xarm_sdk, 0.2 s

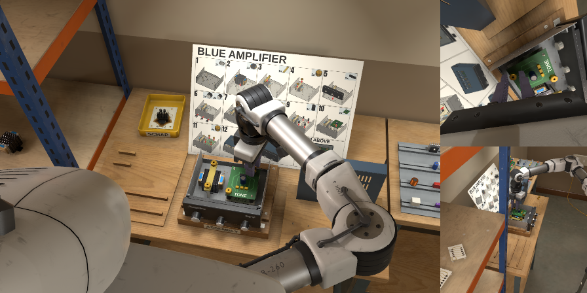R 717 -92 88, 0 0 -100, -96 29 0, 23. Base. Camera 75 -190 961, 61 17 -77, 21 -98 -4
arm.set_servo_cartesian([717.4, -92.2, 88.2, -179.8, 0.2, -106.6])
arm.set_gripper_position(177)
base.move(0.0, 0.0, 0.0)

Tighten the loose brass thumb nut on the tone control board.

arm.set_servo_cartesian([717.4, -92.2, 88.2, -179.8, 0.2, -76.6])
